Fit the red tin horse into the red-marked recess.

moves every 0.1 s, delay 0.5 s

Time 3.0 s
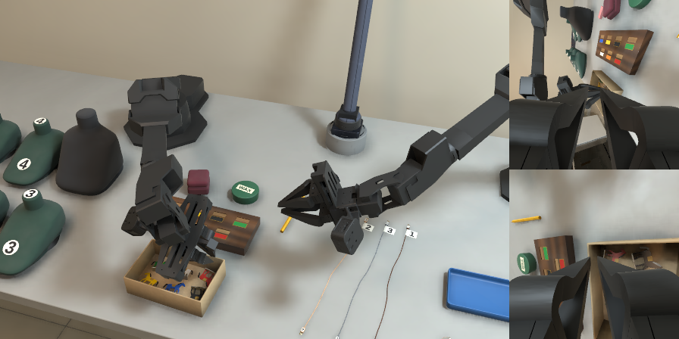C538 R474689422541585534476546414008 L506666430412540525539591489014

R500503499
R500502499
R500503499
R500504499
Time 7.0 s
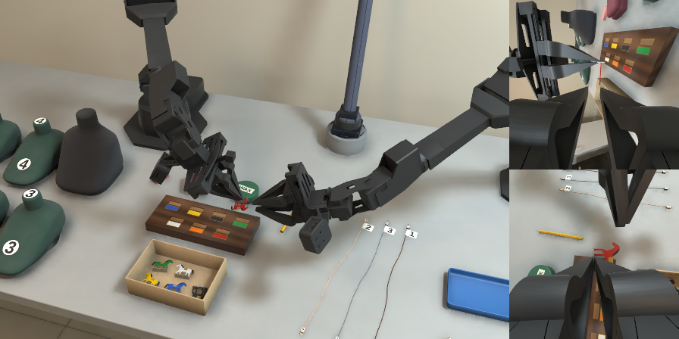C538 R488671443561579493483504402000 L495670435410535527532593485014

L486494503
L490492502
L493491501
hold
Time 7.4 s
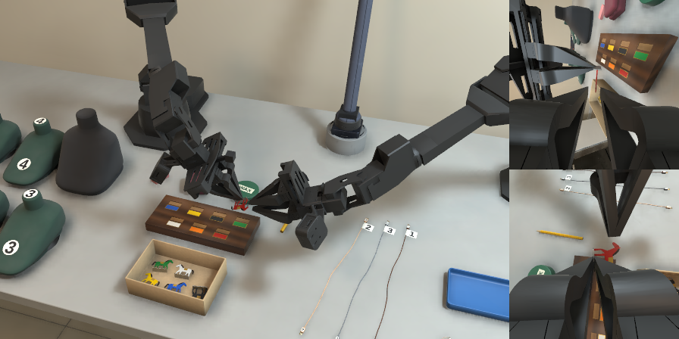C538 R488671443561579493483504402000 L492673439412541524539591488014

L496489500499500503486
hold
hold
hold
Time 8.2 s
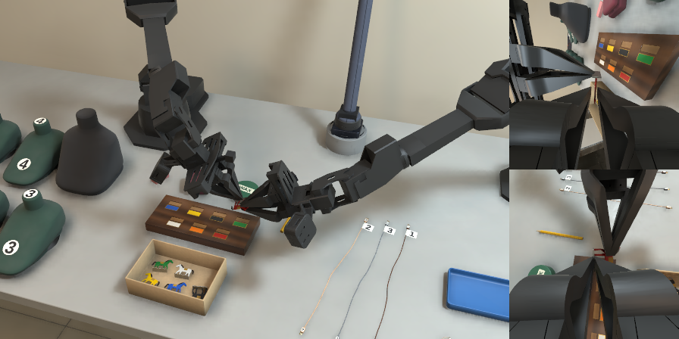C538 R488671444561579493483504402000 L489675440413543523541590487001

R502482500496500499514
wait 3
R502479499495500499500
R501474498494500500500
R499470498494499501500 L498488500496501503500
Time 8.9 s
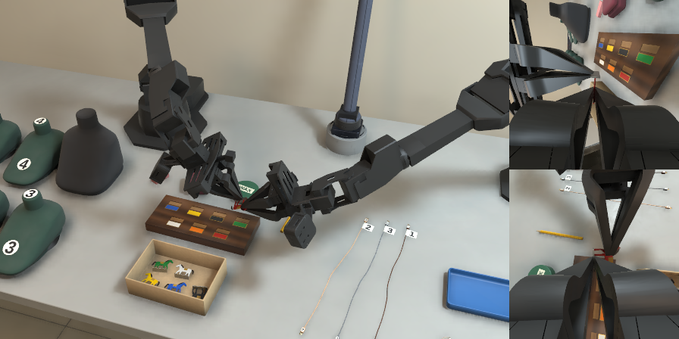C538 R488671444561579493483504402010 L489675440413542524541591487001

R497466499494499503500 L498488500489505505500
R495468498496499504500 L498487500482508507500
R494475496498500505500 L497487500478510508500
R494482493499500506500 L497487501470515510500
R497487490498499506500 L497486501458521514500
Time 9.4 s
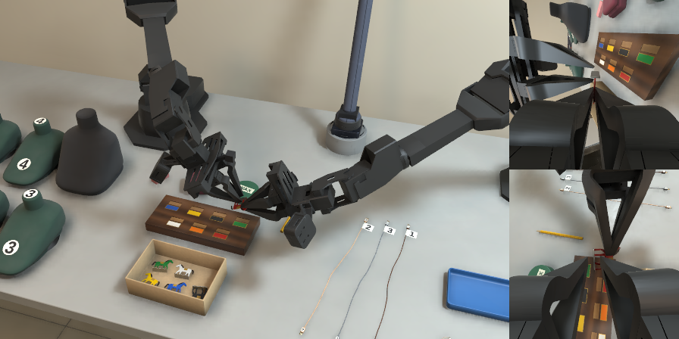C538 R488670444560580493483504402014 L489675440413542524541591487001

R499493487498499506500 L497487501446527517500
R501498486499499505500 L498488500439531519500
R502499488499500504500 L498488499436532519500
R502497490499500503500 L498488498436532519500
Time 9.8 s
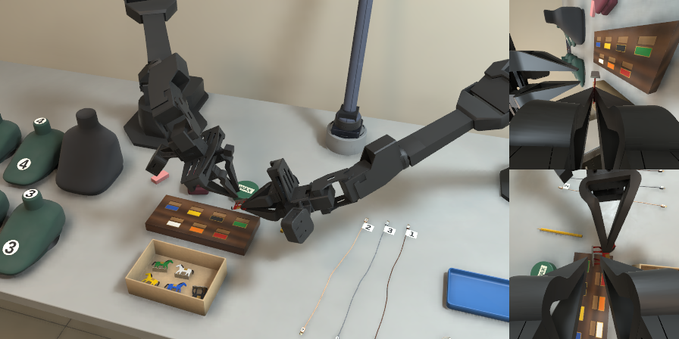C538 R486667443556583494483504402014 L489675440413542523534588468001

L498489498445527517500
R502494495499499501500 L498489498462518513500
L498489498479510508500
hold
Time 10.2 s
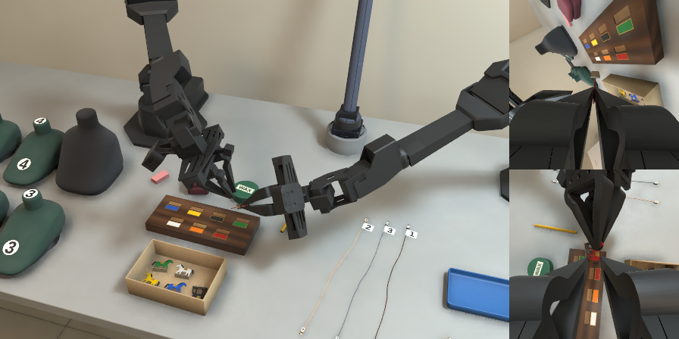C538 R484666440550586494483503401014 L489674440413542525504557418001

hold
R503498500500500499500
R504503503501501499500 L498488498
R505508504502501499500
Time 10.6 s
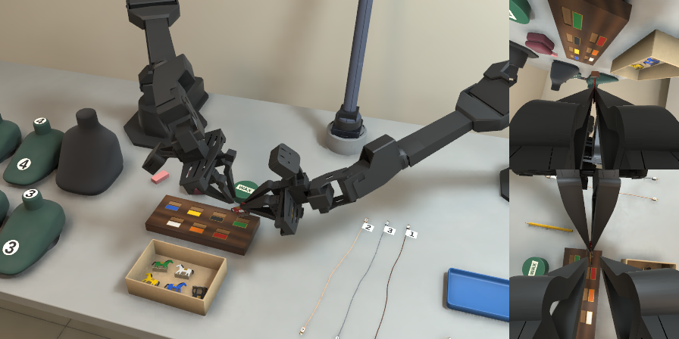C538 R484667438548587494483503401014 L489674440414543526473503404001

R506512504503501500500
R506513502502500500500
R506511501
R505507500
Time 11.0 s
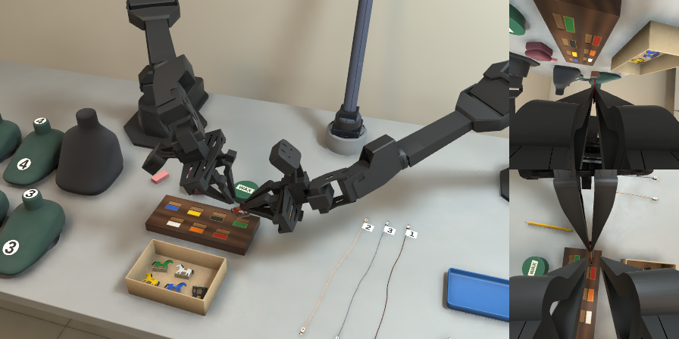C538 R484667438548588495483503401014 L489674440414543526471499404001

R505504500
hold
R503499501
hold
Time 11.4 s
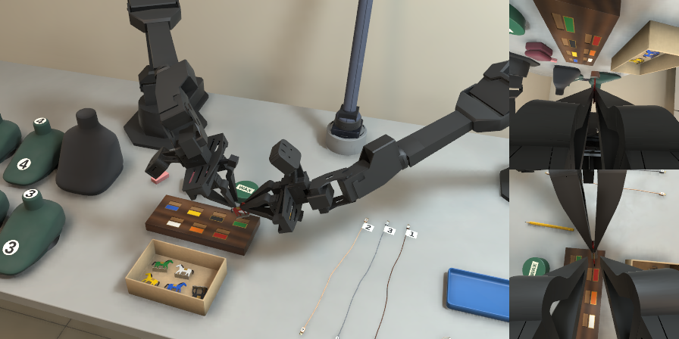C538 R486671439548588497483506402014 L489674440414543526471499404001

R502497500499500499486
hold
hold
hold
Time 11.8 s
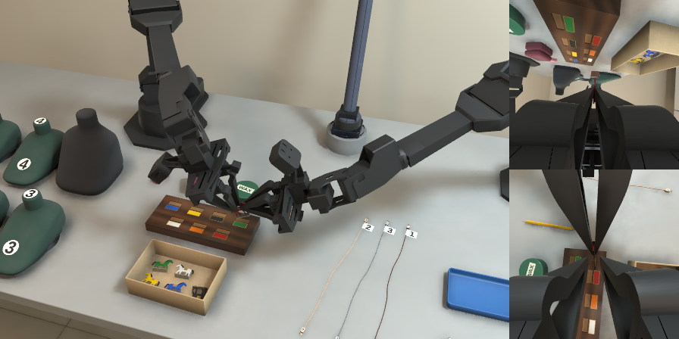C538 R486673439548588497483506402014 L489674440414543526471499404001

hold
hold
hold
hold
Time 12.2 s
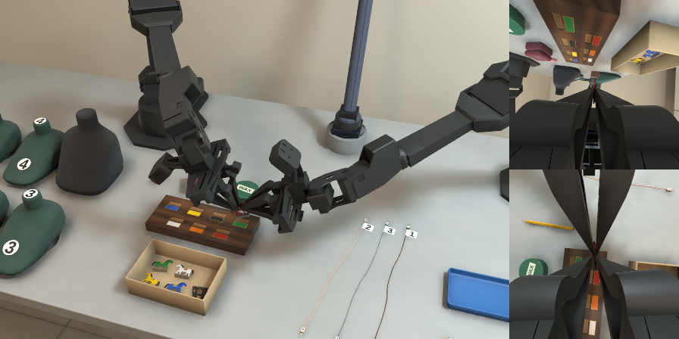C538 R486673439548588497483506402002 L489674440414543526471499404001

L498488497499500503513
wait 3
L501483498499500502516
L507472498499501503500
R501493501498500500500 L515464497499501504500
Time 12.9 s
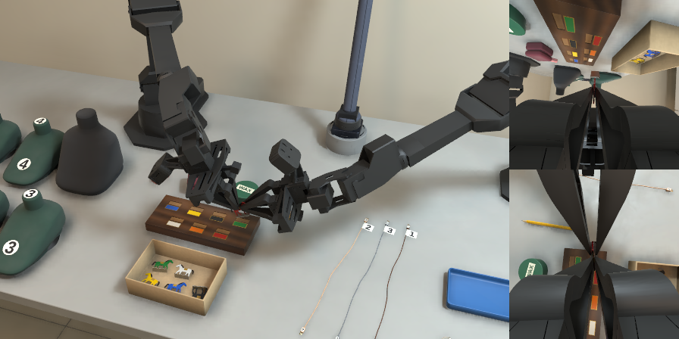C538 R486673439548588497483506402001 L488674440414543526470498405013

R499488503496501501500 L524456496
R494486506494503504500 L531444493498500506500
R490485510492505508500 L538440490
R485484514489507512500 L541442488
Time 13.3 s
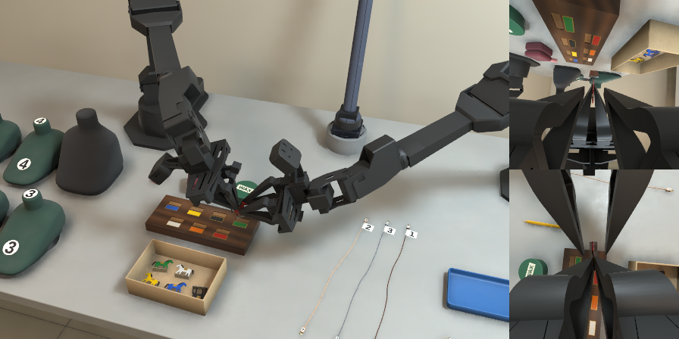C538 R486673439548588497483507402001 L489675440414544526470498405030

R482489517488508515500 L539446489
R481496516488508517500 L532451491
R484504513488508519500 L523457495
R488511508490507518500 L515462497
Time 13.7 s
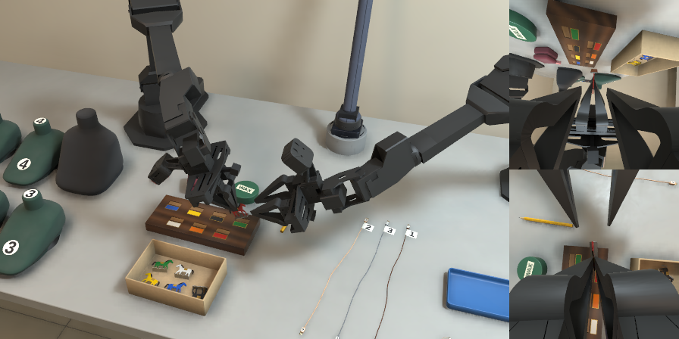C538 R485675441545589497481506402001 L496672439415544527469499405030

R494518504492506516500
R498517501494504512500
R501514499
R501512499
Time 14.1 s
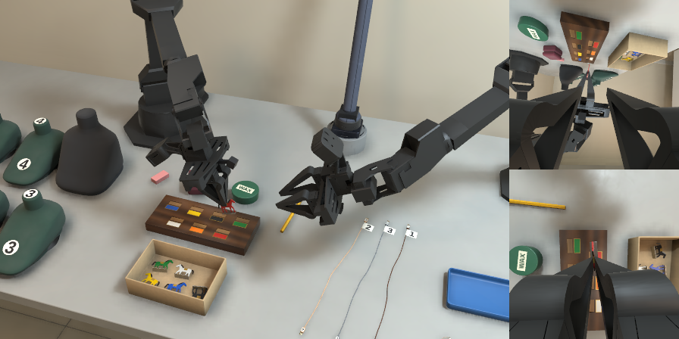C538 R478678446525596485471493405001 L507664435414544527470499405030

R501507499
hold
hold
R502499499
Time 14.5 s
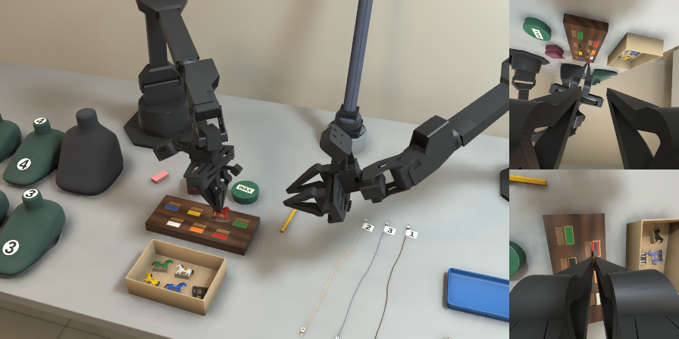C538 R477684447510597479467483407000 L509663435414544527470499405030

hold
hold
R503498497500500500500
R504498496501500500500
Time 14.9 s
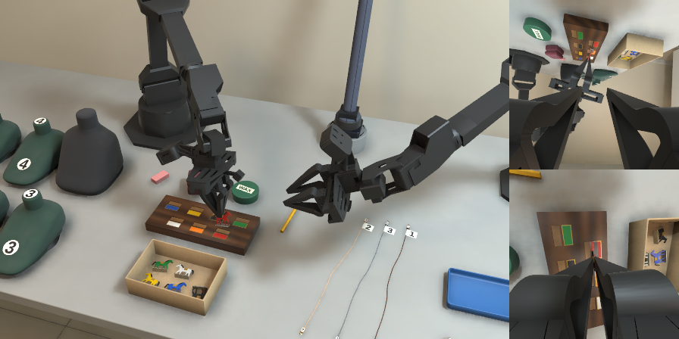C538 R477687447509597479467483407000 L509663435414544527470499405030

R504499496503501500500
R504500497503501500500
R504502497504501500500
R503503497504501500500
R502502496
R500500496501500500500
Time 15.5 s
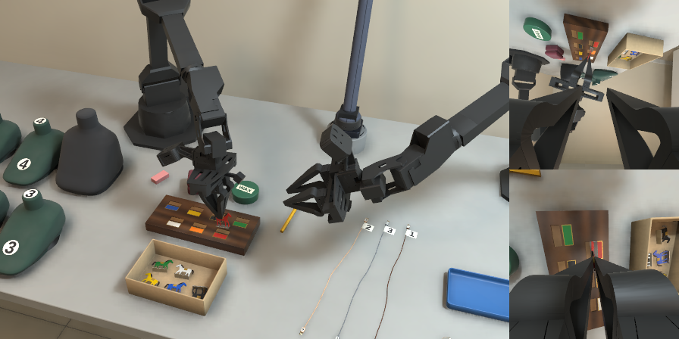C538 R477688447508598481467484407000 L509663435414544527470499405030

R499499495501500500500
R499498495
R500497496501500499500
R501496496501500499500
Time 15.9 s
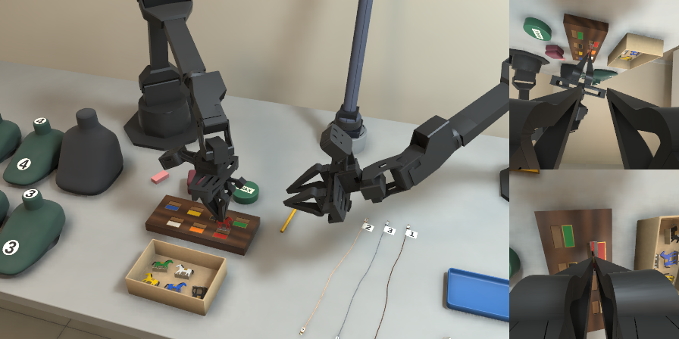C538 R478690447507599486466489407000 L509663435414544527470499405030

R501495497502500499500
R501495497502500499500
R501495498503500499500
R500495498503500498500
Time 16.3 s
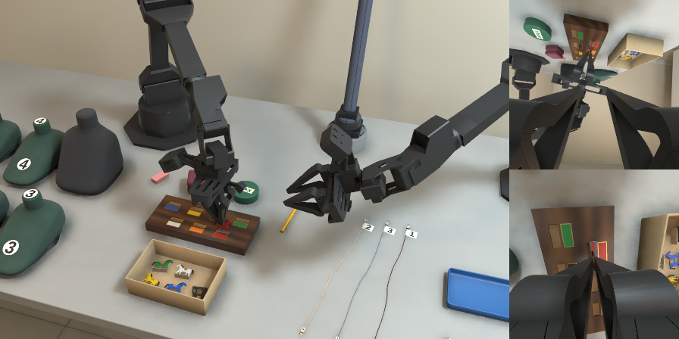C538 R477691447507599488466491406000 L509663435414544527470499405030

R500496497503500499500
R499495496503500499500
R498496496504500500500
R497496496504499500500
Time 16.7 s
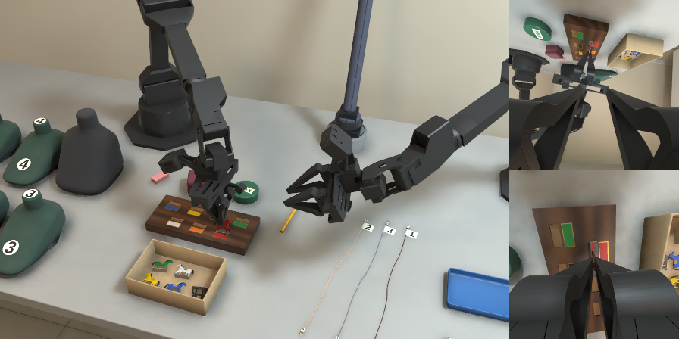C538 R477691448507599492466495406000 L509663435414544527470499405030

R497496496504499501500
R497496496504500501500
R498496496504500502500
R500497496504500502500
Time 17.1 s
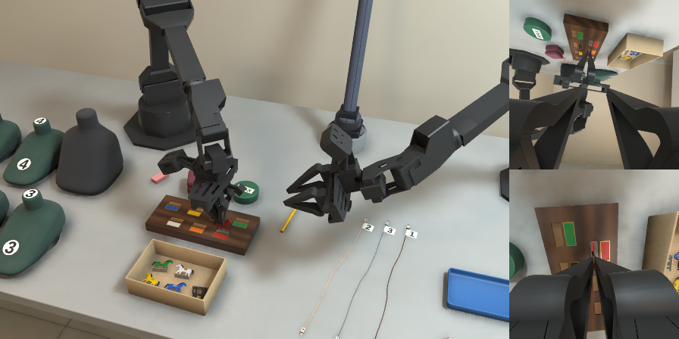C538 R477691448508600497467499406000 L509663435414544527470499405030

R501497495503500502500
R502497494
hold
hold
